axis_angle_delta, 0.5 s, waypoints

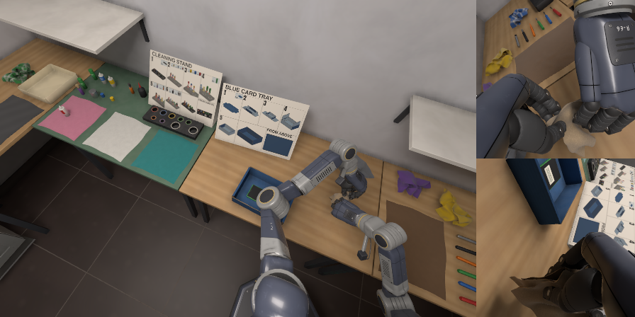R 486 12 133, 55 -12 -83, 11 99 -7, 0, tips 15 35 125, 22 50 125, 5 50 127, -13 48 122, -27 50 109. L 541 15 180, -10 0 -100, 6 100 0, 0, tips 17 -44 122, 21 -59 126, 4 -57 125, -12 -54 122, -28 -56 109. Base. Camera 61 334 1004, 48 15 -86, 37 -93 5

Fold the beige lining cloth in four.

right position: 0.0 0.0 0.0; rotation: 0.78 0.07 -0.62 0.1; gripper: 0.0; thumb: 0.2 2.5 -1.0; index: -0.2 -1.3 -0.6; middle: -0.1 -0.8 -0.4; ring: 0.0 0.0 0.0; little: -0.1 0.0 0.0
left position: 0.3 -0.1 0.6; rotation: -0.02 -0.18 -0.98 0.1; gripper: 2.5; thumb: -0.2 2.0 0.2; index: 0.1 -1.0 0.0; middle: 0.0 -1.2 0.1; ring: 0.0 -1.6 0.0; little: 0.0 -1.5 0.0
base: 0.0 0.0 0.0
